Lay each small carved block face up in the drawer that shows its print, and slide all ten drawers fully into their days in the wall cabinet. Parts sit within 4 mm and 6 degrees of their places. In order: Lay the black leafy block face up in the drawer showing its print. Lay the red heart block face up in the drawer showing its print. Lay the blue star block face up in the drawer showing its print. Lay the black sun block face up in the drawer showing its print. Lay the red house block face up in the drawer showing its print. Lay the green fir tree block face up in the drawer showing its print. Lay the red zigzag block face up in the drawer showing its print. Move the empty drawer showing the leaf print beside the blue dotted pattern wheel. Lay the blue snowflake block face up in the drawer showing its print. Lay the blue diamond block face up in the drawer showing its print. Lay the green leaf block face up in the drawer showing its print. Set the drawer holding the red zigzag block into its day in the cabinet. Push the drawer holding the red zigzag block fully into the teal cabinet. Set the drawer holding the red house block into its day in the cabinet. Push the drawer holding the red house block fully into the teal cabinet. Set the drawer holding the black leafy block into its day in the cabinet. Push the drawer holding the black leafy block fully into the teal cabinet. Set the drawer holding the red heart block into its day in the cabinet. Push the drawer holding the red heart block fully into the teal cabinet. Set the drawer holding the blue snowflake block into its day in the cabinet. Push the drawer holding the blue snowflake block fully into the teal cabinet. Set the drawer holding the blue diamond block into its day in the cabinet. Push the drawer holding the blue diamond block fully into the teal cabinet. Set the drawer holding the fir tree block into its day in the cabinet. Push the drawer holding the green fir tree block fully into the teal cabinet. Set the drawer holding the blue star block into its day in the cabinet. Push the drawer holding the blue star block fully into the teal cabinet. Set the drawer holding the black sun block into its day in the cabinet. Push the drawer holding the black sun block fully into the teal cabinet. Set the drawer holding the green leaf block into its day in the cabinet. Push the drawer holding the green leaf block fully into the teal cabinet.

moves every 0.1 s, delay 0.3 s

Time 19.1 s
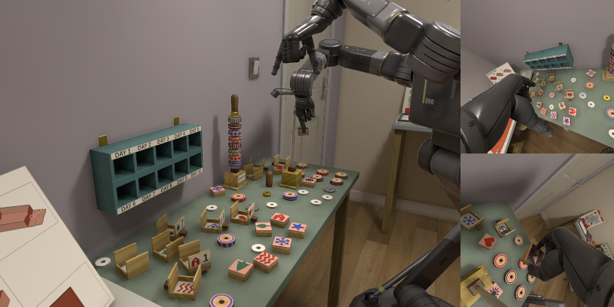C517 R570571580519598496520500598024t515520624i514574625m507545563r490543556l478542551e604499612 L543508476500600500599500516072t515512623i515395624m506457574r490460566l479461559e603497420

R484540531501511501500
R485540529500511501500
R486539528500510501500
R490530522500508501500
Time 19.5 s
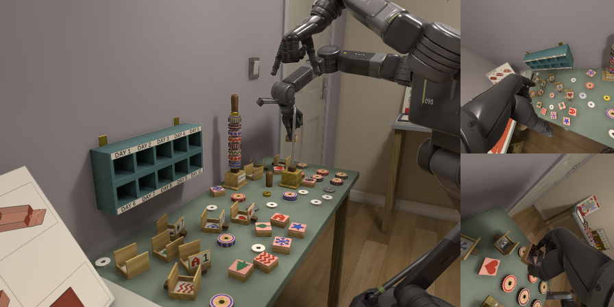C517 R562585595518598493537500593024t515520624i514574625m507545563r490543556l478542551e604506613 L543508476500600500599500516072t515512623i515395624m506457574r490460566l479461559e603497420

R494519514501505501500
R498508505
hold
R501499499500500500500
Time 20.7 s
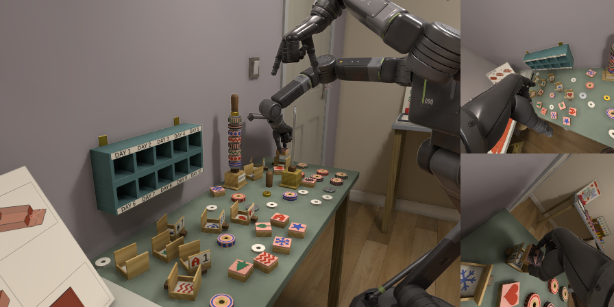C517 R557601605517598491548500588024t515520624i514574625m507545563r490543556l478542551e601514610 L543508476501600500599500516072t515512623i515395624m506457574r490460566l479461559e603497420

R501521499
R501516499
R501510499
R501504499
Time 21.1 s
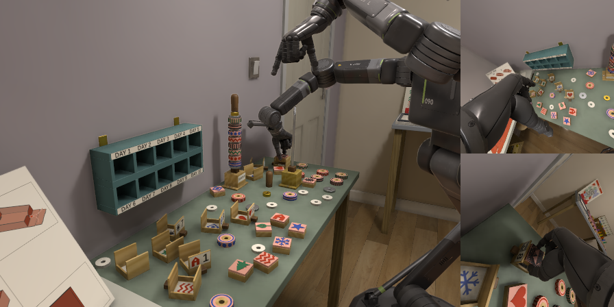C517 R557610605517598491548500588024t515520624i514574625m507545563r490543556l478542551e599519608 L543508476501600500599499516072t515512623i515395624m506457574r490460566l479461559e603497420

hold
hold
Rt500510498i502489498
R501499499t500504500i501496500
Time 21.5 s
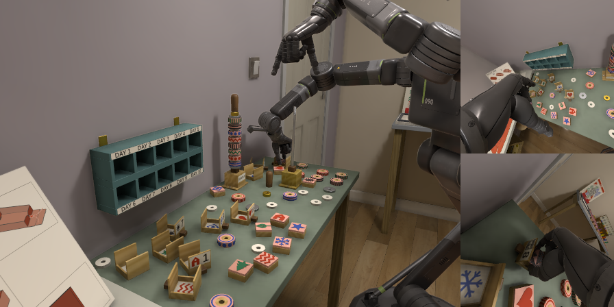C517 R557613605517598491548500588024t515520624i514574625m507545563r490543556l478542551e598521607 L543508476501600500599500516072t515512623i515395624m506457574r490460566l479461559e603497420

Rt500499500i500501500
R501498499t500499500i499501500
R501496500t500498500i499502500
R501493500t500498500i500502500
R501483499t500495500i500505500m500500502r500499501l500499501e502488503
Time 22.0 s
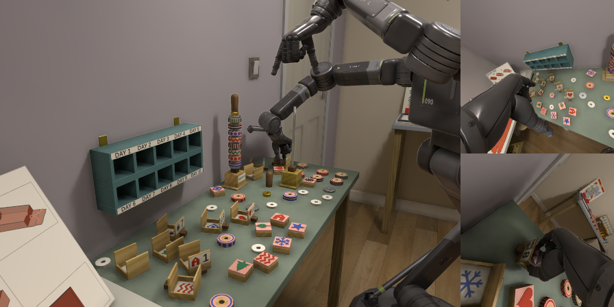C517 R557613605517598491548500588027t515518624i515575625m507545563r490543556l478542551e598521607 L543508476501600500599500516072t515512623i515395624m506457574r490460566l479461559e603497420

R500474497500499500500m500499506r500499502l500498504
R497472488499493498500i500503500m500500506r500498506l500499503
R494478478499486497500m500500506r500499504l501498503
R491489471498482496500i501501500m500500505l501499504
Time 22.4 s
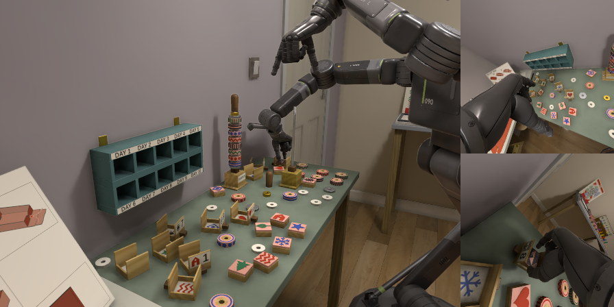C517 R557607605517598491548500588033t515514624i514580625m507544565r490542557l478541553e599517608 L543508476501600500599499516072t515512623i515395624m506457574r490460566l479461559e603497420

R491499469499480495500m500499504r500498503l501499504
R490505469499480494500r500498503l500501503 L501499499
R491505470499481495500m500500502r500499503l501500502
R493503477499486497500
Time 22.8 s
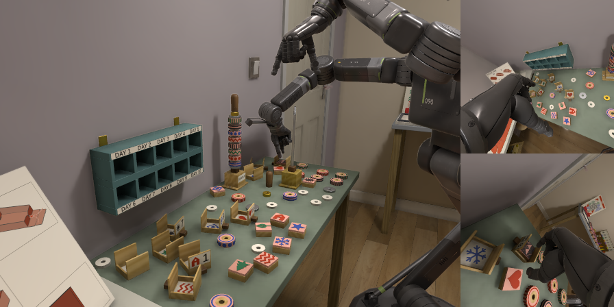C517 R554602595524597494527500596035t515513624i515581625m507544573r490540562l478539557e596515604 L543508476501600500599500516072t515512623i515395624m506457574r490460566l479461559e603497420

R497502485500491498500r500501501
R499500493500495499500r500501501
R500499497r500501501
hold
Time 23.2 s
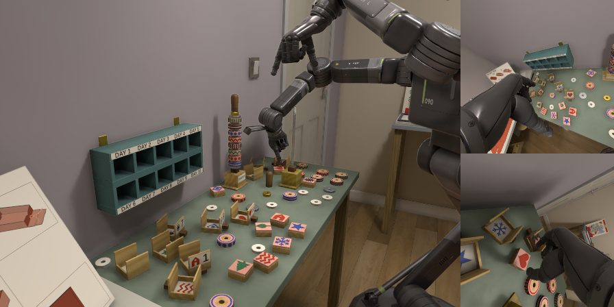C517 R551604586530595498506500600035t515513624i515581625m507544574r490539565l479539559e591517597 L543508476501600500599499516072t515512623i515395624m506457574r490460566l479461559e603497420

hold
R501507499e497501494
R501516499500499500500e496507492
R501522499
R501522499
